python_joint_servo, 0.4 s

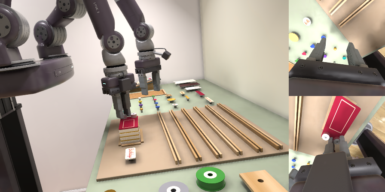R joints -10 5 64 96 -1 14 67, 333 -144 78, 1 0 -100, -83 -56 0, 17. L joints -23 55 -11 110 0 26 151, 446 30 104, 0 0 -100, -78 -62 0, 57. Torso joints 752. Base. Camera 369 -836 292, 5 97 -23, 99 -9 -12
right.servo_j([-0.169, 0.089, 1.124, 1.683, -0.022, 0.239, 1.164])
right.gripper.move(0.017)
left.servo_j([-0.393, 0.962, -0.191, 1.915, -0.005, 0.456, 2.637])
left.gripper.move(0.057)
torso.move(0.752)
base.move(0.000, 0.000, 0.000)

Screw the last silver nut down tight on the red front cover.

right.servo_j([-0.167, 0.088, 1.124, 1.687, -0.005, 0.233, 1.740])
right.gripper.move(0.000)
